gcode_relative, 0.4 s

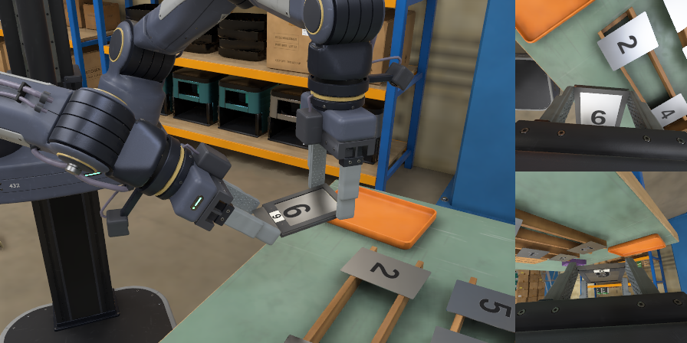R 635 231 112, 5 79 -61, -100 6 -1, 67. L 641 329 130, 0 0 -100, 100 -6 0, 73. Camera 1144 28 437, -84 33 -43, 37 93 0

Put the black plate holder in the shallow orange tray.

T1 G91 G1 X0.4 Y3.1 Z0.6 A0.0 B0.0 C0.0 S57.1
T2 G91 G1 X0.0 Y0.0 Z0.0 A0.0 B0.0 C0.0 S63.6
